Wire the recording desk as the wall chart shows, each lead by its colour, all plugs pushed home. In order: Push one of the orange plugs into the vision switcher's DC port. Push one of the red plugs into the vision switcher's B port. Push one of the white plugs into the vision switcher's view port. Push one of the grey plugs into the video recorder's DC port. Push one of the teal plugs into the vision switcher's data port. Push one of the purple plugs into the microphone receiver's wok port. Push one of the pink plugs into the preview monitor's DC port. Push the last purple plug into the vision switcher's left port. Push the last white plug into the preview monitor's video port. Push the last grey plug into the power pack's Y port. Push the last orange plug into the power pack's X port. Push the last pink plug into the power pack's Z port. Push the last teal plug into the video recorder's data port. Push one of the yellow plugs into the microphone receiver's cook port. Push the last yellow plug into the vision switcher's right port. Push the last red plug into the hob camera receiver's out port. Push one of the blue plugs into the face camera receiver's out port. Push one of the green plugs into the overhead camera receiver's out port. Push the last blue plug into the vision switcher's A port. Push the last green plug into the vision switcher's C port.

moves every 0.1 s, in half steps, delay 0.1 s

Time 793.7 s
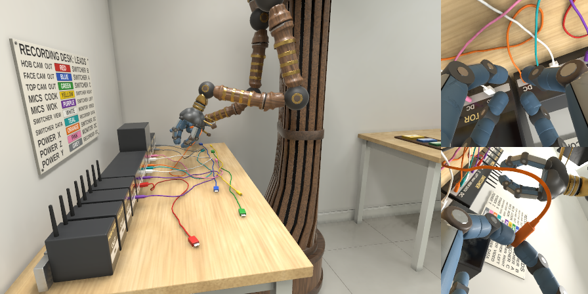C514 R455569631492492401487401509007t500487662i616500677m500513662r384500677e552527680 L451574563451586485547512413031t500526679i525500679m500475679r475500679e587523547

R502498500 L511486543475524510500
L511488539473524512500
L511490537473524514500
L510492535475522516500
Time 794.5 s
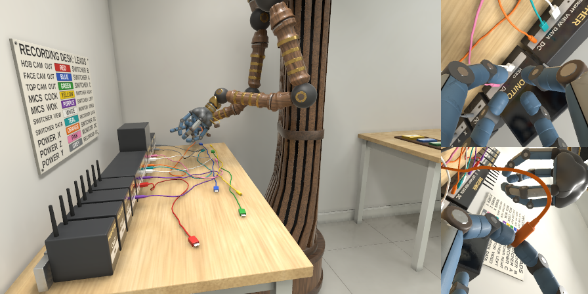C514 R455569631492493401487401508007t500487662i616500677m500513662r384500677e552527680 L454570578428565476514480403031t500526679i525500679m500475679r475500679e593520539

L509512511477522522500
L507514510479524521500
L507514512481526521500
L507512516483526521500
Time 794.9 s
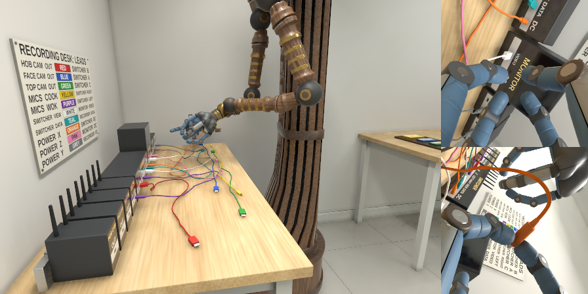C514 R455569631492493401487401508007t500487662i616500677m500513662r384500677e552527680 L455572580416551479504466406031t500526679i525500679m500475679r475500679e596518534

L507510522485528521500
L508506528487532521500
L510500535489532519500
L513496541491532517500
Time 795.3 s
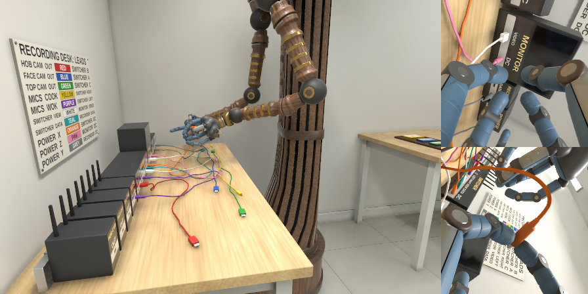C514 R455569631492493401487401508007t500487662i616500677m500513662r384500677e552527680 L455573586407535493490455411031t500526679i525500679m500475679r475500679e598516528

L513492547491534515500
L516488555491536515500
L522486559491536515500
L526484560493534513500
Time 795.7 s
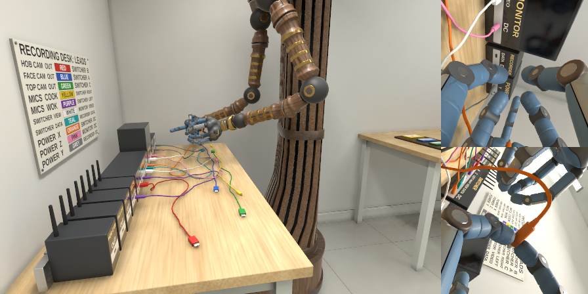C514 R455569631492493401487401508007t500487662i616500677m500513662r384500677e551527680 L458572597404525515474447420031t500526679i525500679m500475679r475500679e596514521

L528482564493534513500
L531482566491536513500
L537484566489536513500
L538486562489534511500
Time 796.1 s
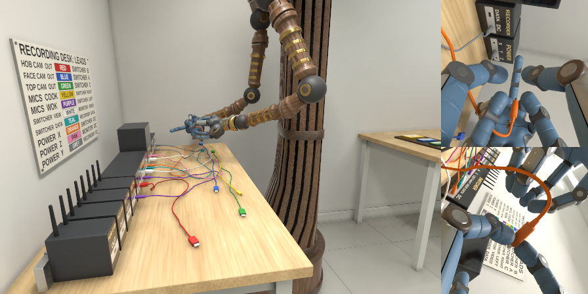C514 R455569631492493401487401508007t500487662i616500677m500513662r384500677e552527680 L465568614410517541458437434031t500526679i525500679m500475679r475500679e589513512

L533490548491528509500
L526494532494520506500
L515498517496510502500
R502498500
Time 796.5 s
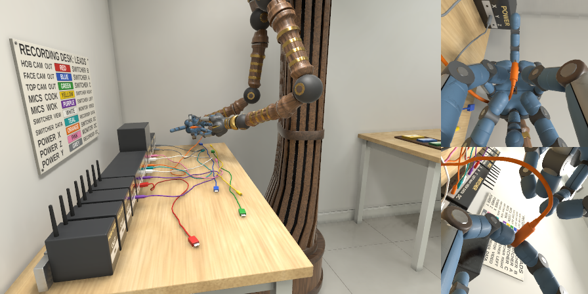C514 R455569631492493401487401508007t500487662i616500677m500513662r384500677e552527680 L471566623418515554452431446031t500526679i525500679m500475679r475500679e585512508

hold
hold
hold
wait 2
R502498498 L502500500
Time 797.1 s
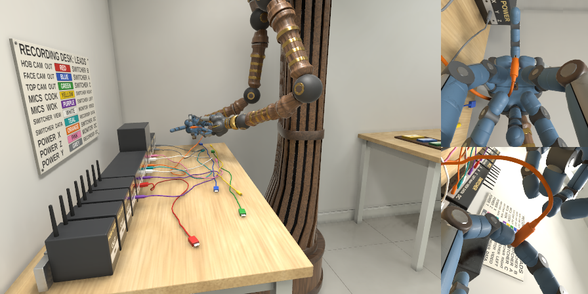C514 R455568631493493401487401508007t500487662i616500677m500513662r384500677e552527680 L472566624418516555451431447031t500526679i525500679m500475679r475500679e585512508

hold
Rm498491494
hold
hold
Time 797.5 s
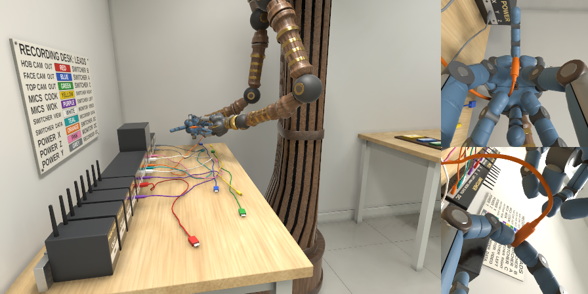C514 R455568630493493401487401508007t500487662i616500677m500513662r384500677e552527680 L472566624418516555451431447031t500526679i525500679m500475679r475500679e584512508

R502500500499500490500 L489500509
R502502500499500484500 L475502518502500502500
R502502502499500488500 L471502522
L473502522500500500500
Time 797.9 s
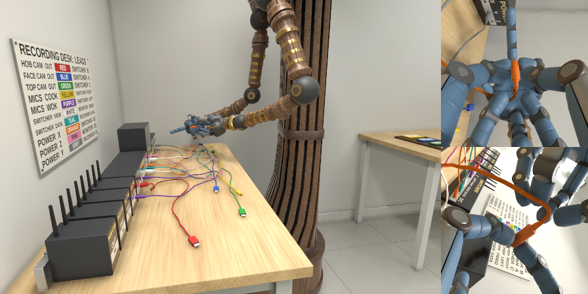C514 R455569630492493401480402508007t500487662i616500677m499514662r384500677e552527680 L468567626418515556451431447031t500526679i525500679m500475679r475500679e582514510

L473504518
L475502518
Rm501491493 L487502511
hold
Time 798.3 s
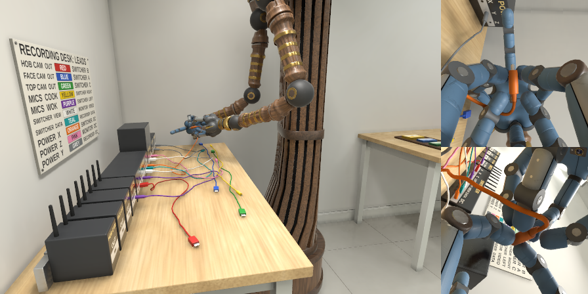C514 R455569630492493401479403508006t500487662i616500677m499513662r384500677e552527680 L462567630418515556451431447031t500526679i525500679m500475679r475500679e580517515

Rt500504497i499500500m500492494
Rt500502499m500495497r501500500 Lt500497500i498500500m500503500r503500500
Ri503500498m500496497r498500498 L502498500t500494500i495500500m500505500r505500500
Ri506500497r495500497 Lm500505500
